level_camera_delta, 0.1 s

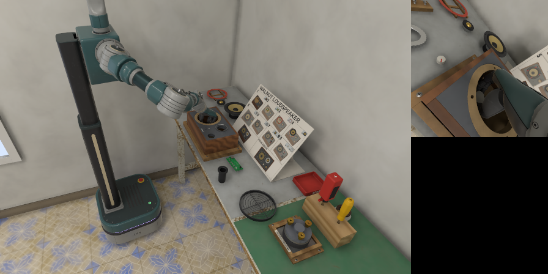R 33 862 1196, -4 100 -8, 79 8 61, 21, tips 15 25 124, 23 59 123, 6 62 123, -10 43 56, -22 42 51. Base. Camera 898, 2 62 79, 100 -3 0

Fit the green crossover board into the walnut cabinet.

R497501497502500494485t505542481i498484494m499485493r500500500l501499501 B500500500
